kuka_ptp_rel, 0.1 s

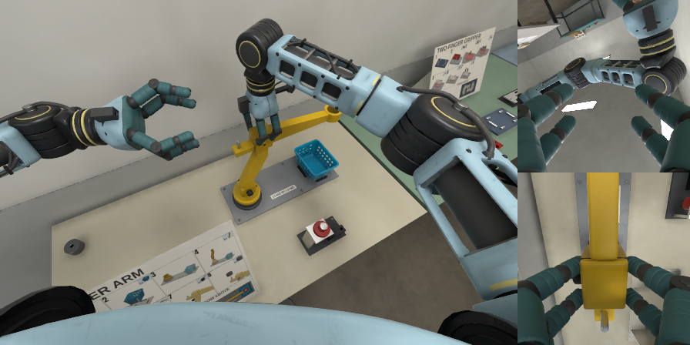R joints 82 3 -78 64 77 -97 -151, 526 21 339, 1 -1 -100, -86 -50 0, 36, tips 18 -26 130, 19 26 130, -19 26 130, -19 -25 130. L joints 70 91 -82 127 4 44 -37, 392 141 503, 18 -98 0, 91 17 38, 58, tips 19 37 130, 19 -37 131, -19 -37 131, -19 37 131. Torso joints 926. Base. Head 3 57. Camera 125 6 763, 54 3 -84, 5 -100 0

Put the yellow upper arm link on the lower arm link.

R: PTP_REL {A1 -0.27, A2 0.00, A3 -0.14, A4 -0.03, A5 -0.18, A6 0.27, A7 -0.02}
R: GRIP(20.8)
L: GRIP(58.1)
